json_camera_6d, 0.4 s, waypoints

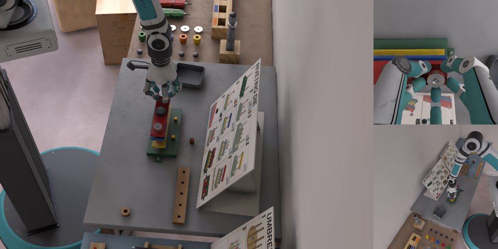R -80 -105 1630, 0 62 78, 86 -40 31, 35, tips 0 -25 147, 25 -8 146, 15 20 147, -15 21 147, -24 -8 147. Base. Camera 1346, 0 -62 -79
{"arm": {"position": [-0.080, -0.105, 1.630], "rotation": [-0.506, -0.676, 0.535, 0.863, -0.397, 0.314], "gripper": 0.035, "thumb": [0.000, -0.025, 0.147], "index": [0.025, -0.008, 0.146], "middle": [0.015, 0.020, 0.147], "ring": [-0.015, 0.021, 0.147], "little": [-0.024, -0.008, 0.147]}, "base": [0.000, 0.000, 0.000]}

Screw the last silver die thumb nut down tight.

{"arm": {"position": [-0.080, -0.105, 1.631], "rotation": [-0.980, -0.154, 0.125, 0.198, -0.770, 0.606], "gripper": 0.034, "thumb": [0.000, -0.024, 0.147], "index": [0.024, -0.008, 0.146], "middle": [0.014, 0.020, 0.147], "ring": [-0.014, 0.020, 0.147], "little": [-0.023, -0.007, 0.147]}, "base": [0.000, 0.000, 0.000]}
